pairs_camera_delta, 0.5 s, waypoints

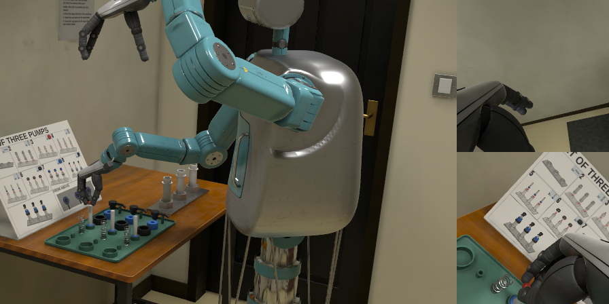R -413 146 1878, -8 96 25, -92 -17 36, 3, tips 15 37 124, 21 57 125, 4 53 124. L -231 -201 1286, -7 96 26, 99 4 12, 96, tips 15 12 123, 21 -106 124, 4 -106 125. Base. Camera 761, 7 -96 -26

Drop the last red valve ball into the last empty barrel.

R: position x=+82 y=-32 z=+92 rotation rx=+0.0 ry=+0.1 rz=-0.4 grip=-3 thumb thumb_x=+1 thumb_y=+9 thumb_z=-2 index index_x=-1 index_y=-8 index_z=-3 middle middle_x=+0 middle_y=-1 middle_z=-1 | L: position x=+0 y=+0 z=+0 | base forward=+0 left=+0 turn_left=+0.0
